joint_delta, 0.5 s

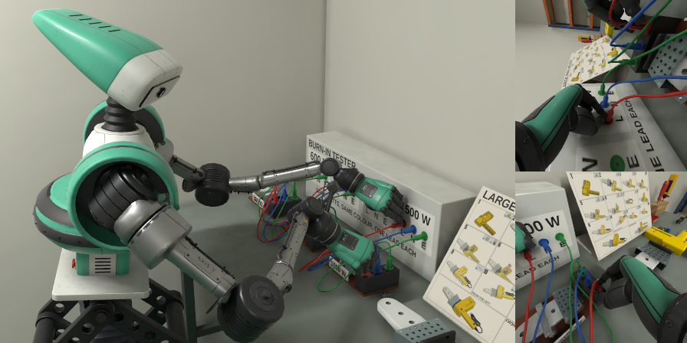R joints 51 27 -60 102 8 -83 117, 579 -47 880, 38 40 -83, 70 -72 -3, 4, tips 14 33 125, 16 60 127, 7 45 63, -10 43 56, -22 42 51. L joints 52 16 -31 72 55 -44 -77, 717 70 929, 75 2 -66, -16 97 -16, 0, tips 11 -45 121, 18 -49 124, 7 -45 63, -10 -43 56, -22 -42 51. Torso joints 253. Base. Camera 85 -1186 1559, 19 92 -34, 98 -21 -2

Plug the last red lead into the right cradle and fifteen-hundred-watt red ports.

R528471488467506456463505t501497499i499505499m500498508r500497508l500498506 L514493499462519503471500t506490498i502512495m500502510r500502509l501503507 B500500500
